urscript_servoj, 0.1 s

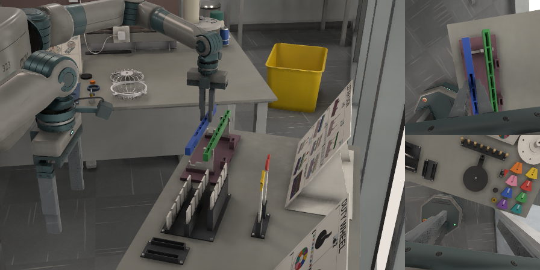R joints 104 79 -80 138 -70 103 -118, 362 -380 334, 0 0 -100, 0 -100 0, 128. L joints 83 66 -93 102 85 -81 -64, 560 453 129, 0 0 -100, 99 -16 0, 16. Torso joints 735. Base. Camera 682 -1196 921, -7 88 -46, 100 9 2
servoj([1.8200, 1.3738, -1.3999, 2.4120, -1.2222, 1.8057, -2.0574]) # right
rq_move(0) # right
servoj([1.4495, 1.1595, -1.6286, 1.7753, 1.4856, -1.4167, -1.1111]) # left
rq_move(224) # left
set_torso([0.735])
set_base([0.000, 0.000, 0.0000])

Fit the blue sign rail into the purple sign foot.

servoj([1.8183, 1.3756, -1.4009, 2.4147, -1.2246, 1.8037, -2.0572]) # right
servoj([1.3911, 1.1486, -1.6628, 1.7525, 1.4480, -1.3322, -1.1136]) # left
rq_move(255) # left
set_torso([0.736])
set_base([0.000, 0.000, 0.0005])
